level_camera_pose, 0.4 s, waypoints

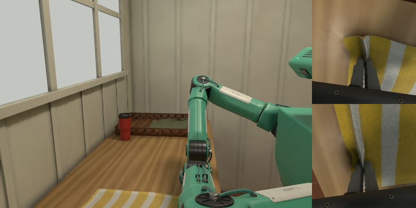R 144 568 852, -1 100 -1, -99 0 16, 5. L 117 569 687, 0 100 1, -99 0 17, 4. Base. Camera 585, 0 21 98, 100 1 0
R536642463499600499401500516005 L529642422500600501401500517004 B500500500

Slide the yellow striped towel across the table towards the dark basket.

R535636463500600501401499516000 L530636422500600501401500517000
